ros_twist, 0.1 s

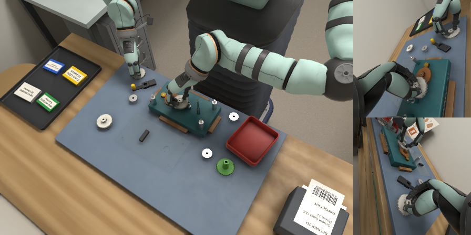R 348 -213 855, 0 0 -100, 83 56 0, 11, tips 13 27 105, 19 51 105, 3 50 104. L 392 -7 891, 0 1 -100, -83 56 0, 14, tips 13 -26 104, 18 -52 105, 4 -52 105. Base. Camera 734 285 1558, -37 -34 -86, -55 83 -10

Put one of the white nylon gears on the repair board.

right_twist: {linear: {x: 0.000, y: 0.000, z: 0.000}, angular: {x: 0.00, y: 0.00, z: 0.00}}
right_gripper: {position: 0.014}
right_thumb: {thumb_x: 0.000, thumb_y: 0.000, thumb_z: 0.000}
right_index: {index_x: 0.002, index_y: 0.018, index_z: 0.002}
right_middle: {middle_x: 0.000, middle_y: 0.015, middle_z: -0.001}
left_twist: {linear: {x: 0.000, y: 0.000, z: 0.000}, angular: {x: 0.00, y: 0.00, z: 0.00}}
left_gripper: {position: 0.007}
left_thumb: {thumb_x: 0.001, thumb_y: -0.018, thumb_z: -0.003}
left_index: {index_x: -0.002, index_y: 0.027, index_z: -0.002}
left_middle: {middle_x: 0.000, middle_y: 0.025, middle_z: -0.003}
cmd_vel: {linear: {x: 0.000, y: 0.000}, angular: {z: 0.00}}
